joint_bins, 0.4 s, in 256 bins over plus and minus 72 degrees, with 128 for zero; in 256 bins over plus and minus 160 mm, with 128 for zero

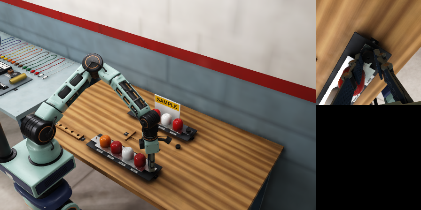R joints 1 60 -67 109 65 61 125, 341 -351 69, 0 0 -100, -67 -74 0, 27. Torso joints 440. Base. Camera -475 -1001 1190, 65 48 -59, 59 -81 -1

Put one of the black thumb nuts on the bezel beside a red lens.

127 131 125 128 130 131 158 35 128 128 128 128
